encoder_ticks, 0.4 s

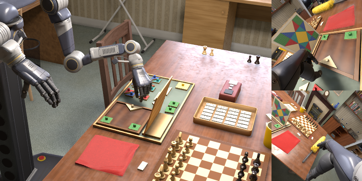R joints 96 67 -38 111 81 -108 -1, 324 -449 362, 0 0 -100, 100 0 0, 96, tips 15 -12 123, 21 106 124, 4 106 125, -13 107 122, -28 104 102. L joints -11 22 16 84 24 -83 -53, 518 119 61, 0 0 -100, -64 77 0, 13, tips 15 -27 124, 15 -67 125, 7 -43 72, -10 -41 64, -21 -39 59. Torso joints 585. Base. Camera 873 -1413 1024, -20 84 -51, 97 25 2
3145,2810,1612,3314,2968,824,2036,96,15,-12,123,21,106,124,4,106,125,-13,107,122,-28,104,102,1924,2302,2231,3002,2321,1099,1440,13,15,-27,124,15,-67,125,7,-43,72,-10,-41,64,-21,-39,59,585,0,0,2048

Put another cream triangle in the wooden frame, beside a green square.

3146,2809,1611,3313,2968,824,2035,96,15,-12,123,21,106,124,4,106,125,-13,107,122,-28,104,102,1987,2364,2292,2929,2256,1146,1473,12,15,-27,124,15,-67,125,6,-44,74,-10,-40,66,-21,-39,59,585,0,0,2048
